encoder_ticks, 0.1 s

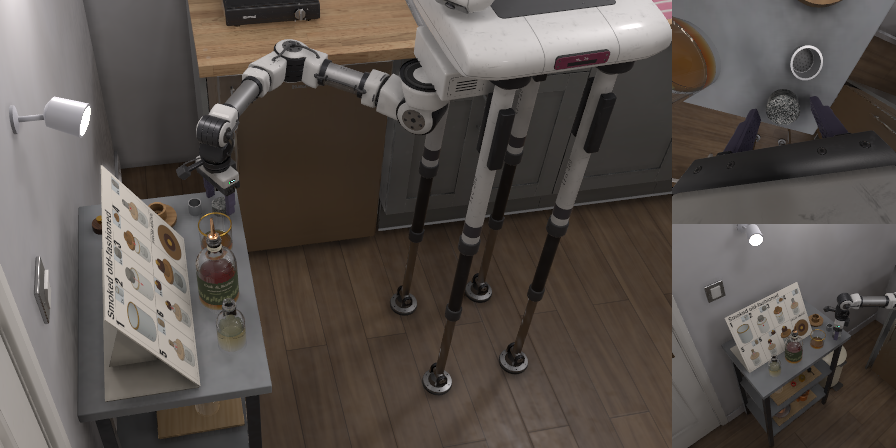R joints 43 95 -85 96 -84 94 26, 768 47 32, -1 0 -100, 46 -89 0, 70. Torso joints 560. Base. Camera 941 1514 1488, -21 -66 -72, -96 27 4
2538,3131,1078,3138,1091,3122,2344,70,560,0,0,2048

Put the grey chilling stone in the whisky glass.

2538,3130,1078,3138,1091,3122,2343,30,560,0,0,2048
